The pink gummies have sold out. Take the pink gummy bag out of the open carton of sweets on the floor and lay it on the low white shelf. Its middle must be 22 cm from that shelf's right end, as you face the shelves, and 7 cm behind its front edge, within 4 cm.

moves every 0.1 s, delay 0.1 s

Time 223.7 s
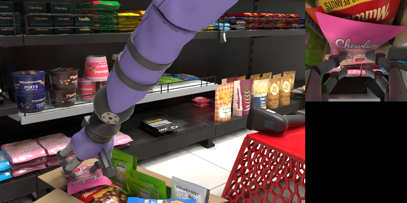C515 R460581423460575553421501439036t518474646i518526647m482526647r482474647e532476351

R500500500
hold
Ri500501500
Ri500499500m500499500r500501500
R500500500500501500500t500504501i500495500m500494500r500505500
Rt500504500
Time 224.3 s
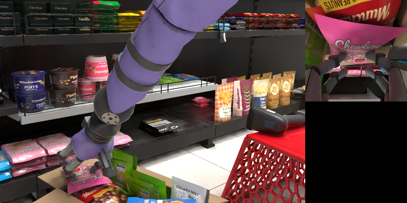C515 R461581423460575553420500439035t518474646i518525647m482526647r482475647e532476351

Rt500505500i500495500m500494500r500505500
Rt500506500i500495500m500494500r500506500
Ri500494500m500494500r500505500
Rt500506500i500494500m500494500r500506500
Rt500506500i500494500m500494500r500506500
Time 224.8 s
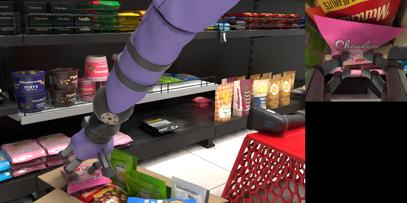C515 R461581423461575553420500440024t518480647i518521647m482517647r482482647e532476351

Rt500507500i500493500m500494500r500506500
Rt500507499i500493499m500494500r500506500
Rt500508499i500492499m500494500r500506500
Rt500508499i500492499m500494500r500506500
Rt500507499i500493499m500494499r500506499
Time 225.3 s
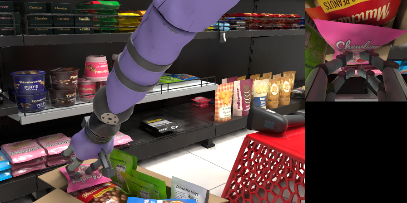C515 R461581423461575553420500440011t518487647i518514648m482509647r482491647e532476351

Rt500507499i500492499m500494500r500506500
Rt500508499i500492499m500494499r500507499
Rt500503499i500491499
Rt500506497i500491496m500491496r500508496
Rt500512494i500483492m500483492r500516492
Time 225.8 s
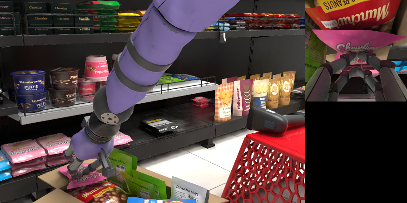C515 R461581423461575553420500440002t518492648i518510649m482506649r482494649e532476351

Rt500518492i500477488m500476488r500523488
Rt500519491i500475487m500475486r500524487
hold
hold
hold
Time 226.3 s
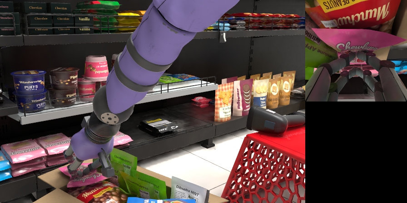C515 R460581423461575553420500440001t519492648i518509648m482505648r482494648e532476351

hold
hold
Ri500476488
R499496500
R498488500
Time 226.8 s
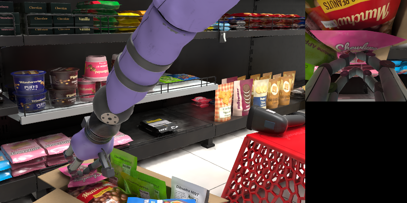C515 R461581423461575553420500440001t518492648i518509648m482505648r482494648e532476351

R497477499
R496467498
R496460498
R496454499500499500500
R498451500501499501500
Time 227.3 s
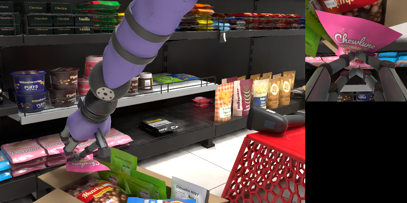C515 R459567422461575553420500440001t518491649i518508647m482505648r482494648e532465350

R502451502e509464494
R511457506502499501500
R525468513502499502500
R536478519502500502500
R540483521502500501500
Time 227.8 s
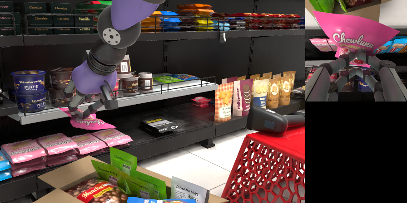C515 R466542426457573554421500438001t518491649i518509647m482505648r482494648e539439350

R542486521502500501500
R542486522502500502500
R542487521502501502500
R541487520502501501500
R537488519502500501500
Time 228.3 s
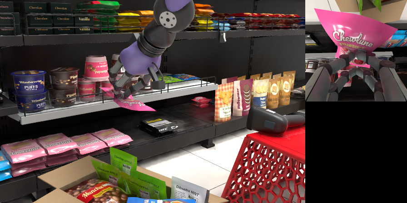C515 R487535437455569556421499438001t518491649i518509647m482505648r482494648e544427357

R532489517502500501500
R527491514502500501500
R522493511
R514495507
R507498504
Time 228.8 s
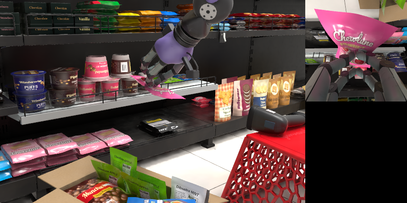C515 R504529445454567558421500438001t518491649i518509647m482505648r482494648e548419364

hold
hold
hold
hold
hold
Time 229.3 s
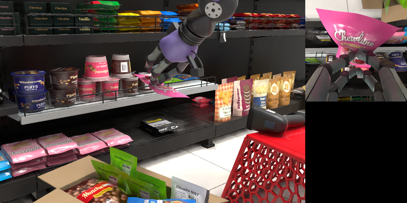C515 R505529446454567559421500438001t518491649i518509647m482505648r482494648e548418365

hold
hold
hold
hold
hold
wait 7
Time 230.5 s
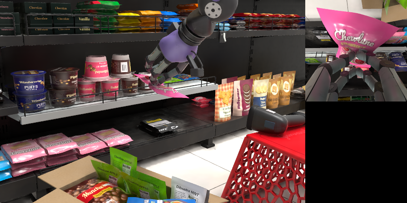C515 R505529446454567559421500438001t518491649i518509647m482505648r482494648e548418365

hold
hold
hold
R506500511
R513500523501499501500
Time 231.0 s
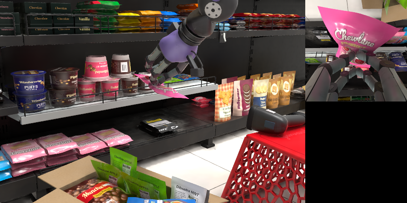C515 R506529448454567559421500438001t518491649i518509647m482505648r482494648e548418367

R520501533501498501500
R524501539501498501500
R527501544501498501500
R527501544501497501500
R527501544
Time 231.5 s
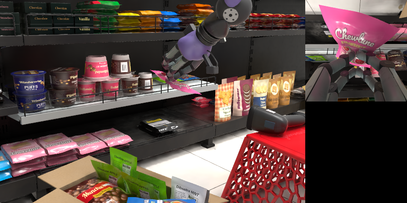C515 R518530467451565558424500436001t518491649i518509647m482505648r482494648e549418385

R527501545501498501500
R527501545501497501500
R526501545
R521502546501498501500
R514502548502497502500
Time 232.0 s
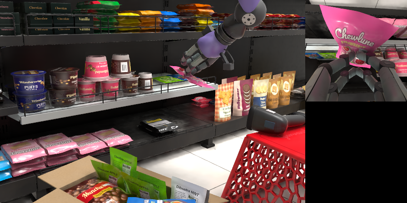C515 R532531492447563557426500432001t518491649i518509648m482505648r482494648e556421410

R500503549503497502500
R487503547503497503500
R476504543504497503500
R471504540504498503500
R471505536503499504500
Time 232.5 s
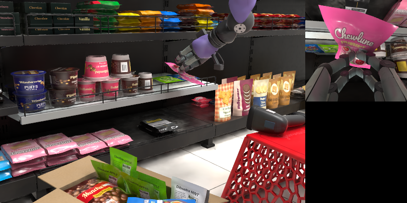C515 R527533518441557557431500428001t518491649i518509648m482505648r482494648e561432428

R474505533503499503500
R476505529503499502500
R479506526502500502500
R484510521
R488514515
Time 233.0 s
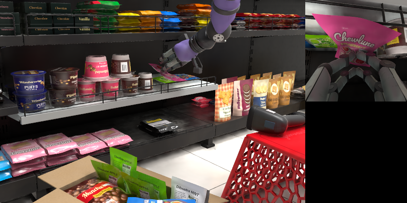C515 R514536535438552558432500427001t518491648i518509648m482505648r482494648e562446437

R490516511
R493516508499500499500
R496515505498500498500
R497513502497500497500
R499511501497500497500
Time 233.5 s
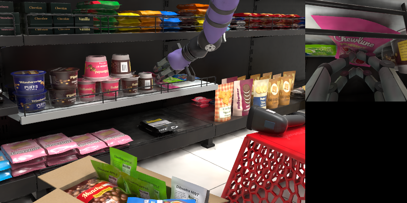C515 R510545540439555557432500427001t518491648i518509647m482505648r482494648e563457441

R499509501497500497500
R499505501
hold
hold
hold
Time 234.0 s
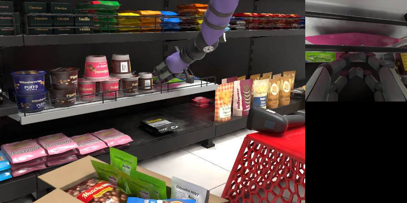C515 R509548540441559555432500427001t518491648i518509648m482505648r482494648e564460443

hold
Rt500517491i500478489m500478488r500522488
Rt500507495i500490494m500491494r500510494
Rt500493498i500506498m500509498r500492498
Rt500486499i500514500m500518499r500483499
Rt500485500i500517501
Ri500511501
Rt500497500
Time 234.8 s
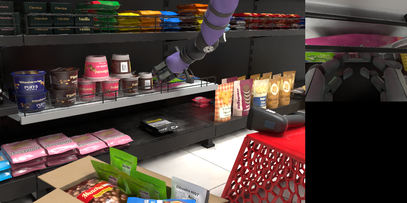C515 R509548540441559555432500427024t518479647i518519647m482518647r482482647e564460443

hold
R501497499
R503491497502500502500e494494494
R506484493504500503500
R510479486503500503500
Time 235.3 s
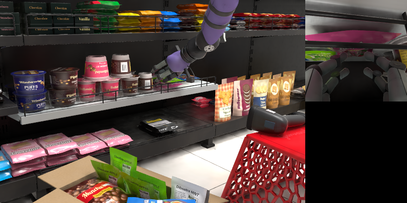C515 R510546539440557556432500427031t518477647i518523647m482523647r482477647e562456440

R517478478501501501500t500501500
R522480470499501498500
R525483465497501497500i500499500
R528486463495501496500
R528489462494502495500
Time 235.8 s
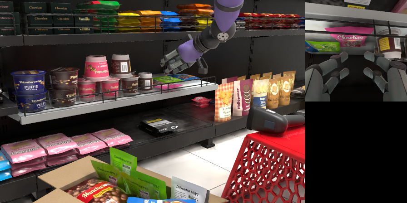C515 R522535524441558557430500428030t518477647i518523647m482523647r482477647e561436431

R526490463495502495500
R524492467495501495500
R521493471495501495500
R518494476496501496500
R514495480497501497500
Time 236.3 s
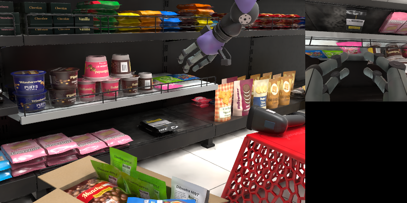C515 R534531507448567554428500430029t518477647i518522647m482523647r482477647e563423423

R510496487
R505498494499500499500
hold
hold
hold
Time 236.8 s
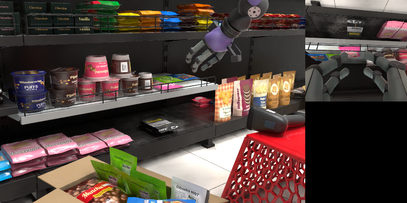C515 R539529501451570552428500431029t518477647i518522647m482523647r482477647e565418420

hold
hold
hold
hold
hold
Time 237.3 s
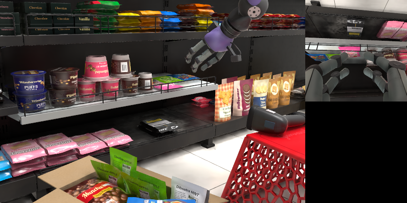C515 R539529501451570552428500431029t518477647i518522647m482523647r482477647e565418420

hold
hold
hold
hold
hold
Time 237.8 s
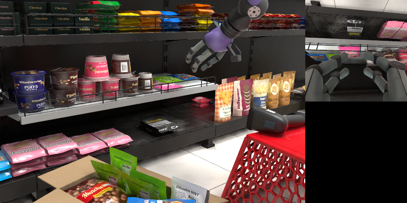C515 R539529501451570552428500431029t518477647i518522647m482523647r482477647e565418420

done
